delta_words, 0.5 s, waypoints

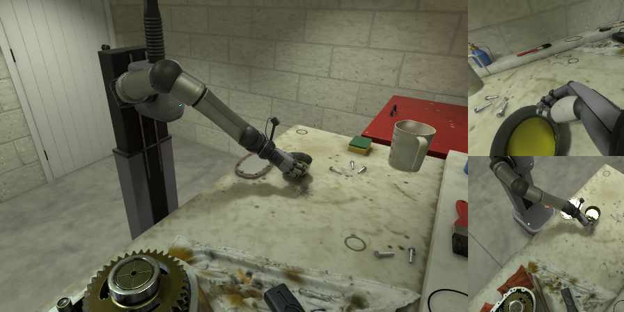R 219 477 818, 77 51 37, 34 15 -93, 0, tips 13 36 104, 18 45 105, 5 44 104, -11 41 102. Camera 526, 0 47 88, 100 0 0

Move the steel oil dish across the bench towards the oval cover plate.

R left 1 down 17 away 6 ccw 1t504531480i497481490m500492496r502495498
